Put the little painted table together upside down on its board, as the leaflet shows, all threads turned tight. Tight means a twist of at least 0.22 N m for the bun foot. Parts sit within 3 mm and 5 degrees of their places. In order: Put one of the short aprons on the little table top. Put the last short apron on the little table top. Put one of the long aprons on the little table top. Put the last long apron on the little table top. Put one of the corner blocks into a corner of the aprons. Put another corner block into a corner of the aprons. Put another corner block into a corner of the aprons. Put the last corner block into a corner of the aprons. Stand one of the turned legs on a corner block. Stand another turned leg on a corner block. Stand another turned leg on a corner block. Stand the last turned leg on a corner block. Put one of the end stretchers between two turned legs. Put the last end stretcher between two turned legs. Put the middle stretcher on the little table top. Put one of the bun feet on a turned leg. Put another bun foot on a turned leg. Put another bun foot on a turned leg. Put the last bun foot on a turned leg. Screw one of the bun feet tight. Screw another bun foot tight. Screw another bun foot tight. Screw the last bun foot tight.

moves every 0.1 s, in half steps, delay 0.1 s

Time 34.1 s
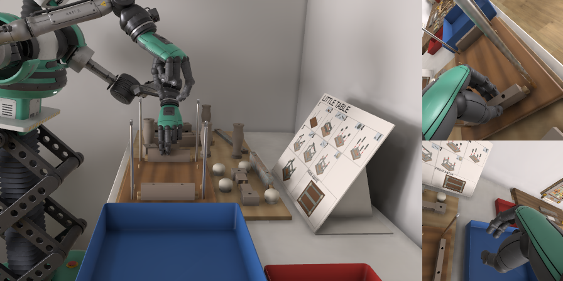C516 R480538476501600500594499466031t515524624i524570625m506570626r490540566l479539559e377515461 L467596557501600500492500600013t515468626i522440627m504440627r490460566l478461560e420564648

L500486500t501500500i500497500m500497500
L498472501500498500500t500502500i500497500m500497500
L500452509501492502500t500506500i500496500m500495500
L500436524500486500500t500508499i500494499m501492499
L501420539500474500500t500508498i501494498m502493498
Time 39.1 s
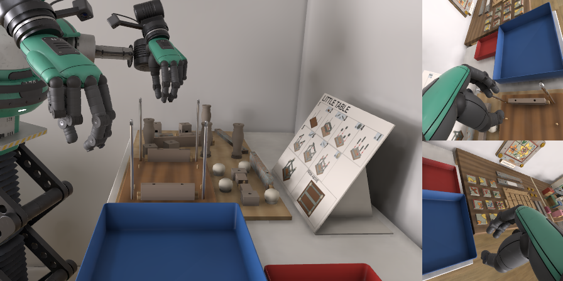C516 R458538384501600499584499445031t515524624i524570625m506570626r490540566l479539559e355515393 L473543496501600500445500583030t515476624i524431626m506431626r490460566l478461560e450526595

Le489434523
Le486432517
Le486442513
L500498500
hold
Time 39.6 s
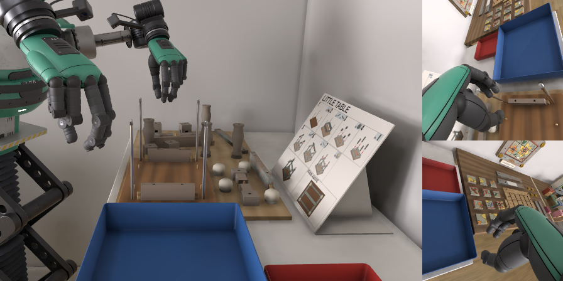C516 R458538384501600499584499445031t515524624i524570625m506570626r490540566l479539559e355515393 L473543496501600500445500583030t515476624i524431626m506431626r490460566l478461560e447508600

hold
hold
hold
L514510511496494502500t500499501e495502513
L533524524494486505500
L557538542491476509500t500499500
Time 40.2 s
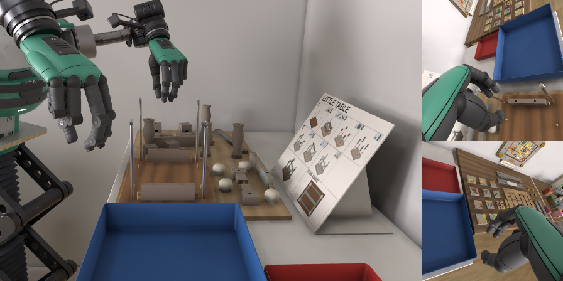C516 R458538384501600499584499445031t515524624i524570625m506570626r490540566l479539559e355515393 L474543496500600499443501582030t515476624i524431626m506431626r490460566l478461560e446508601

L571546553487470510500
L576550560487466510500
L574550561487466510500
L576550560486466509500e485522529
L576552560486466509500
